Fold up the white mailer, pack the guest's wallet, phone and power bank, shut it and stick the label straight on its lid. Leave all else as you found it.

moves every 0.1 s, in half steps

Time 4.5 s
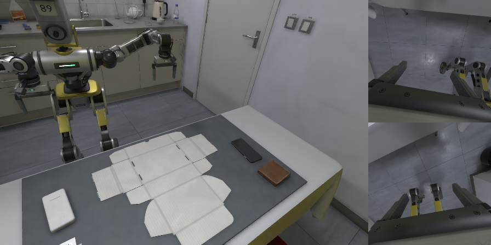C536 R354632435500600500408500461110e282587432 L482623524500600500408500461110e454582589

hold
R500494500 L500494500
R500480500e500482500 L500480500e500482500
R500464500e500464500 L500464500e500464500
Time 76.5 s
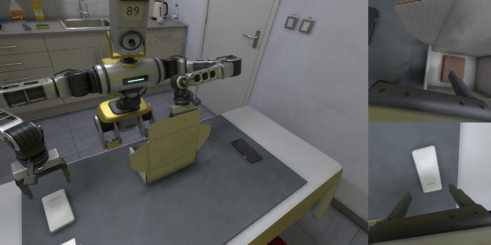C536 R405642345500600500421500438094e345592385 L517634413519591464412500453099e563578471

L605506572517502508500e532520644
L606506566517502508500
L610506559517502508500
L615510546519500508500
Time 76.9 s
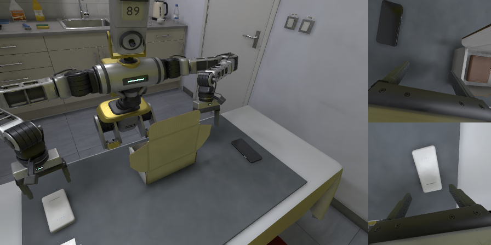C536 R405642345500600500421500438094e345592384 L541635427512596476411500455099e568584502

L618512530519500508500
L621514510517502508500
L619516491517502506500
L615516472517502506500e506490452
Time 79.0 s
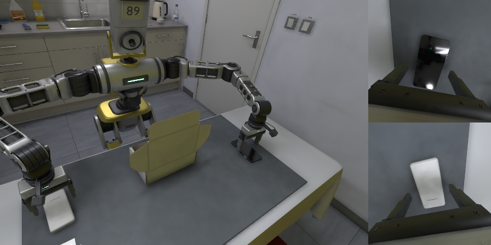C536 R410655337500600500421500438094e351593379 L588657419500600500411500455099e568591488

R506550491 L500536500e499506496
R501528496 L500516500
R500510500 L500504500
R500502502500502500500
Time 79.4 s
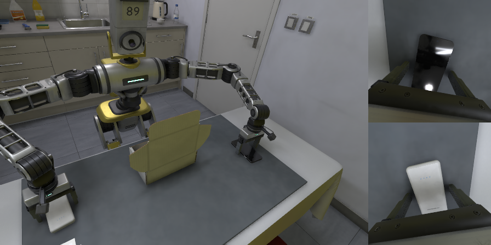C536 R410661337500600500421500438094e352594378 L588661419500600500411500454099e568592487

hold
R500500500500500500463 L500500500500500500463
hold
hold
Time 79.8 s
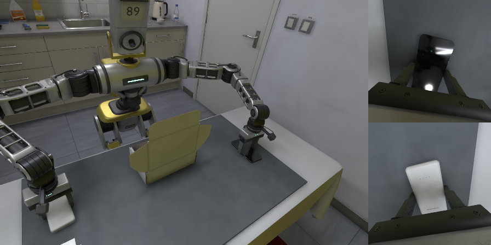C536 R410661337500600500421500439067e352594378 L588661419500600500411500454072e568592487

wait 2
R500494500 L500494500
R500486500 L500486500
R500468500 L500468500
R500454500 L500452500
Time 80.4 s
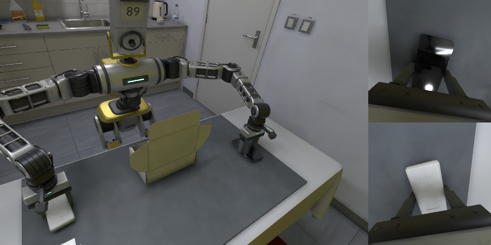C536 R410658337500600500421500439068e352594378 L588658419500600500411500454072e568591488

R500444500 L500444500
R500446500 L500446500
R500458500 L500460500
R500476500 L500476500
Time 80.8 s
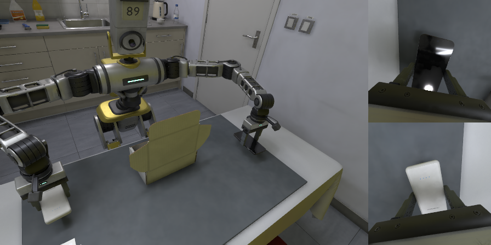C536 R410647337500600500421500439068e351592378 L588647419500600500411500454072e568588488

hold
R500496500 L498496500
hold
hold
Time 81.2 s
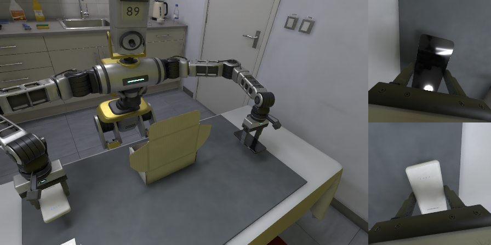C536 R410646337500600500421500439068e351592378 L588646419500600500411500454072e568588488

L491496504
R500500500 L477494511500502500500
L452486522500512500500
L428480531500524502500e500490545
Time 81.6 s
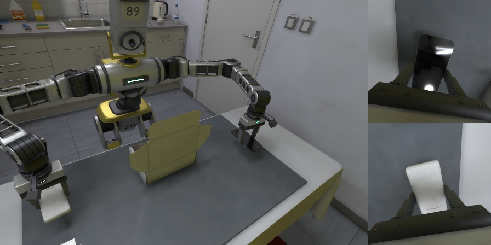C536 R410646337500600500421500439068e351592378 L583644422500600500409500458072e568588492

L406474537500540502500e498486545
L395472540500554500500
L392474536500562500500
L392474527502568500500
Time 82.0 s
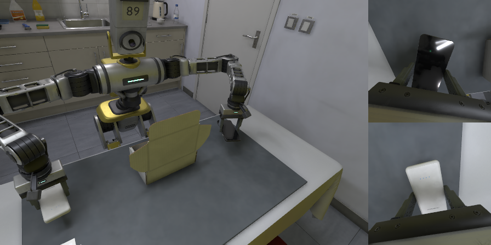C536 R410646337500600500421500439068e351592378 L561639429501600499400501494072e568586502

L392478515502570500500
L391482503500570502500
L390486486500570502500
L392490470502570500500e496476417
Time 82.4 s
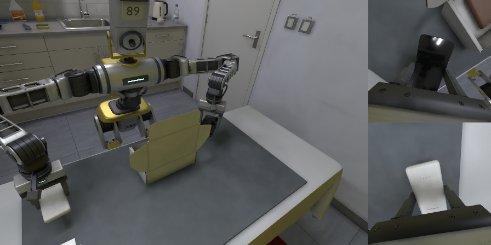C536 R410646337500600500421500439068e351592378 L537635430500600499411501545072e568584496

L393494456502566500500e488474397
L393496446500560502500e479480389
L397500438500546502500e468482384
L400502433500532502500e456484384
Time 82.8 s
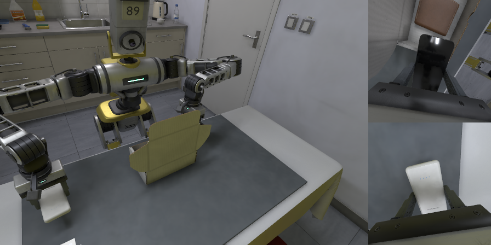C536 R410646337500600500421500439068e351592378 L514634419500600500438500579072e563578471

L403504429500516500500e445492386
L408510426498506500500e437496394
L421530431e440508411
L439552442e450526430
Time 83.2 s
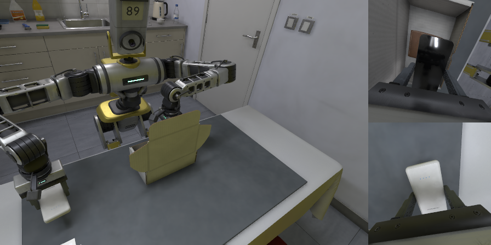C536 R410646337500600500421500439068e351592378 L494638404501600501446500584073e551578448

L468568460e471536457
L492574480e488538479
L502560492e496528491
L503540497
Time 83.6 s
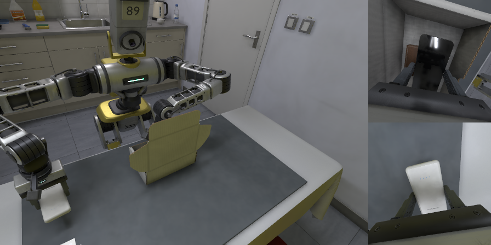C536 R410646337500600500421500439068e351592378 L490652398500600500445500584072e546585442

L502522498
L502512500500498500516
hold
L502508500
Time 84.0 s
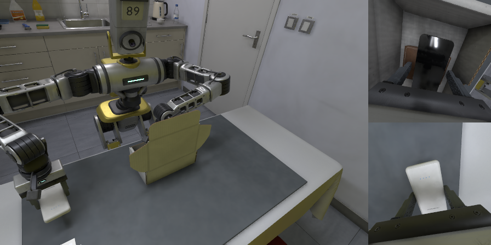C536 R410646337500600500421500439068e351592378 L490655398500600500445500583088e546587441

hold
hold
hold
R507496506 L500490500
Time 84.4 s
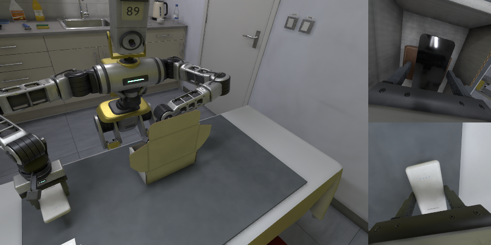C536 R410646337500600500421500439068e351592378 L490656398500600500445500583088e546587441

R519494516500504500500 L500476502
R537488535500516500500 L499450504
R555484549500530500500 L503426507
R567480560500548500500e525484481 L515410516
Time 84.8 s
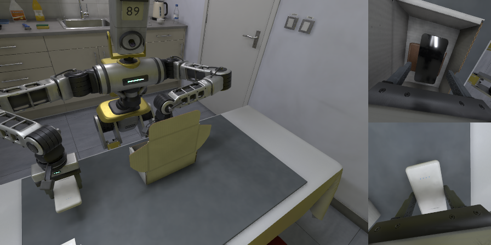C536 R420643345500600500412500453068e354592376 L491643399500600500445500583088e547582443

R570480563500562500500 L535408528500500500460
R569482560500568500500 L562422544500500500460
R564484555500568498500 L584440557500500500460e556480588
R560484552500568498500 L594450566502500500474e556488600
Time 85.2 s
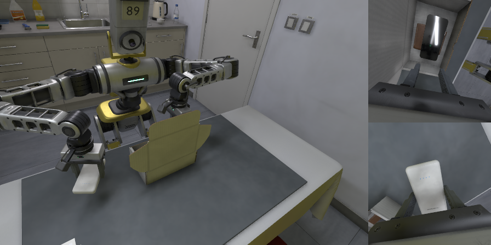C536 R434640358500600500400500501068e362588371 L505627409500600499444501583033e556575457

R560484552500568500500 L596454568e550490609
R560486552500568500500 L598456567
R560486552500570500500 L598454565500500500500
R564486553500570498500e568478478 L597450550500494500500
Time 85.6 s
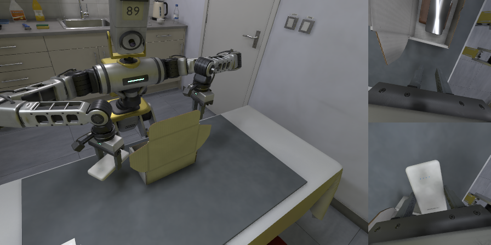C536 R447637370500600500414500550068e374585365 L527617424500600499444500583030e565575481

R571488557500568498500e576472480 L597448525500486500500
R579492560500562500500e590476481 L585446484502478498500
R587494562500554500500e603478486 L571448448502472498500
R593496563500534500500e612480494 L553456434500470498500
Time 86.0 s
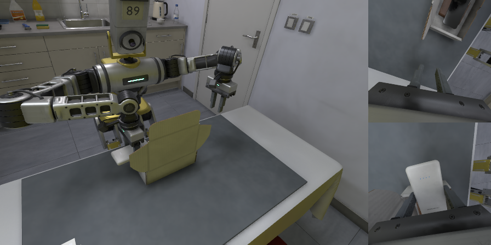C536 R465635383500600500442500582068e394580361 L544605419499600500430500572030e565573486

R594502564500516498500e614486503 L537468443498472498500e483472457
R588520556 L521482462500480498500e485472474
R574542543 L508490481500488500500e490480490
R548560523 L504496493
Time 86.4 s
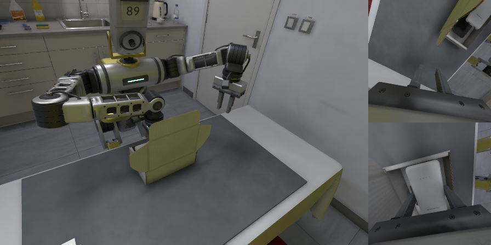C536 R483642395500600500445500584068e417579363 L548601412500600500422500562030e562568479

R523566507
R507554497
R500536498
R500518498
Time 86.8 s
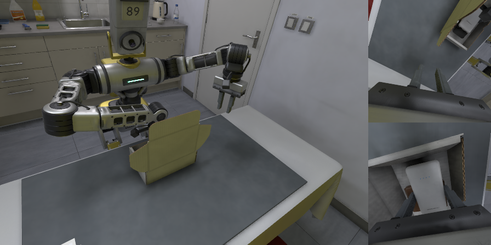C536 R485652395500600500445500584068e421586363 L548601412500600500422500562030e562567479

R500510498500500500516
hold
R498502500
hold
hold
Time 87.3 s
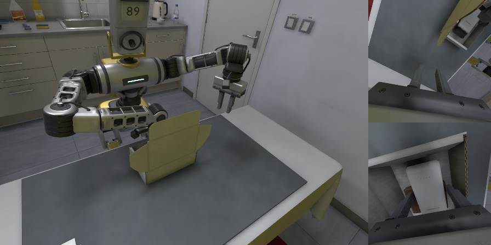C536 R485653394500600500445500584084e421587363 L548601412500600500422500562030e562567479

hold
R500490500
R500476500
R500448500
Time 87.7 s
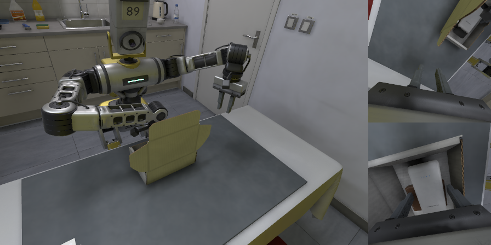C536 R485649394500600500445500584084e420585363 L548601412500600500422500562030e562567479

R500424498500500500460
R502406498500500500460 L500500500
R502400500498500500460
R500396502494500499460e497438516
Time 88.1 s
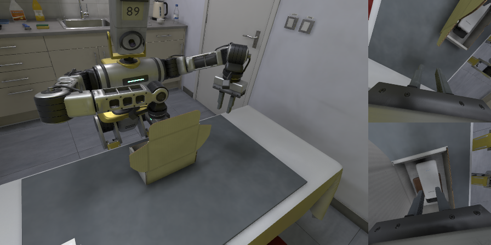C536 R485629394501600499445501584015e419576364 L548601412500600500422500562030e562567479

R500394502493500496471
R500394498491500494500
R502398492491498494500
R507400477491498494500
